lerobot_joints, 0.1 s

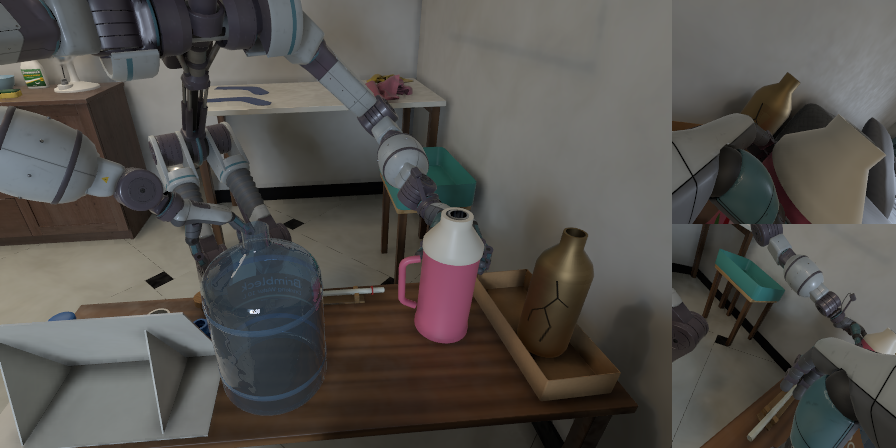R joints 130 64 -147 137 33 -13 19, 381 -147 176, 2 10 -99, 18 98 11, 77, tips 22 9 153, 30 107 155, 6 106 155. L joints 37 49 -30 104 -19 -15 144, 744 247 186, 53 -78 -33, -82 -57 0, 111, tips 22 11 153, 29 -120 155, 5 -120 155. Torso joints 335. Camera 1177 -389 696, -70 51 -50, 60 80 -2
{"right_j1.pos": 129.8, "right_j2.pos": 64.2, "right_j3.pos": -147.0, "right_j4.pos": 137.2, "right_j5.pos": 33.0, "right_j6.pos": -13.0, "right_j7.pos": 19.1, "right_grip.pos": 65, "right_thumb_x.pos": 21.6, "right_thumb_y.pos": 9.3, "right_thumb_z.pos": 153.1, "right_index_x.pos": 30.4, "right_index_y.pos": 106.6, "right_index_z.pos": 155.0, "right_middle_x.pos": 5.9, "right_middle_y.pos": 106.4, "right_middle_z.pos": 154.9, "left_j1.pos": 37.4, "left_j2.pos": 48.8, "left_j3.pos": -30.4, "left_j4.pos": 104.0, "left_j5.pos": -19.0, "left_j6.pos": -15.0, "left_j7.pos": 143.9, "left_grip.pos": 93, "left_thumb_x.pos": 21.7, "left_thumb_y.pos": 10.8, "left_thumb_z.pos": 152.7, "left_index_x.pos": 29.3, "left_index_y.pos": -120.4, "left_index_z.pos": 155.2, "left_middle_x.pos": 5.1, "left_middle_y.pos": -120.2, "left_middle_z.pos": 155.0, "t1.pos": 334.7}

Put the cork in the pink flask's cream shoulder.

{"right_j1.pos": 129.1, "right_j2.pos": 65.1, "right_j3.pos": -148.1, "right_j4.pos": 135.8, "right_j5.pos": 52.7, "right_j6.pos": -13.5, "right_j7.pos": -5.9, "right_grip.pos": 65, "right_thumb_x.pos": 21.4, "right_thumb_y.pos": 8.7, "right_thumb_z.pos": 153.1, "right_index_x.pos": 30.4, "right_index_y.pos": 106.6, "right_index_z.pos": 155.0, "right_middle_x.pos": 5.9, "right_middle_y.pos": 106.6, "right_middle_z.pos": 154.9, "left_j1.pos": 37.6, "left_j2.pos": 48.8, "left_j3.pos": -30.6, "left_j4.pos": 104.0, "left_j5.pos": -18.8, "left_j6.pos": -15.2, "left_j7.pos": 143.9, "left_grip.pos": 80, "left_thumb_x.pos": 22.4, "left_thumb_y.pos": -24.6, "left_thumb_z.pos": 157.2, "left_index_x.pos": 29.3, "left_index_y.pos": -93.6, "left_index_z.pos": 157.2, "left_middle_x.pos": 5.7, "left_middle_y.pos": -106.3, "left_middle_z.pos": 154.6, "t1.pos": 335.1}
